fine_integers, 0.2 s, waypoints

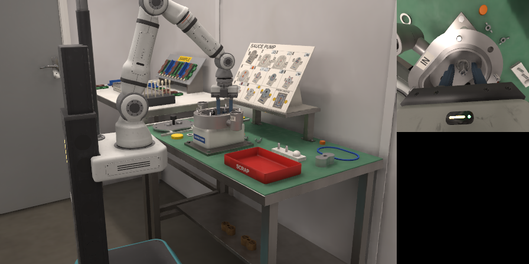R 453 -32 140, 0 0 -100, 85 -53 0, 39. Base. Camera -307 -1525 529, 38 89 -27, 92 -40 -2
45274,-3235,14014,-27440,-15260,-45,3898,0,0,0

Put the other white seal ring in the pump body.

45252,-3199,15542,-27440,-15260,-44,3898,19,0,0
